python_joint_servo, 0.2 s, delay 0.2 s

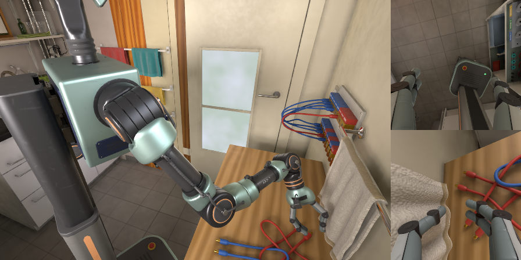R joints 19 22 75 -19 -96 -126, 490 -549 887, -9 -63 -77, -48 71 -53, 36, tips 0 -27 145, 12 26 147, -12 26 147. L joints -26 5 121 5 -95 107, 273 255 800, 0 0 -100, 25 -97 0, 126, tips 0 75 145, 12 -74 147, -12 -74 147. Torso joints 787. Base. Camera -68 -617 1523, 54 67 -51, 77 -63 -2
right.servo_j([0.336, 0.386, 1.311, -0.335, -1.674, -2.204])
right.gripper.move(0.036)
right.move_thumb(0.000, -0.027, 0.145)
right.move_index(0.012, 0.026, 0.147)
right.move_middle(-0.012, 0.026, 0.147)
left.servo_j([-0.462, 0.094, 2.120, 0.084, -1.651, 1.872])
left.gripper.move(0.126)
left.move_thumb(0.000, 0.075, 0.145)
left.move_index(0.012, -0.074, 0.147)
left.move_middle(-0.012, -0.074, 0.147)
torso.move(0.787)
base.move(0.000, 0.000, 0.000)

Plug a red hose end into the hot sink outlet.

right.servo_j([0.422, 0.529, 1.187, 0.180, -1.641, -1.884])
right.move_thumb(0.000, -0.028, 0.145)
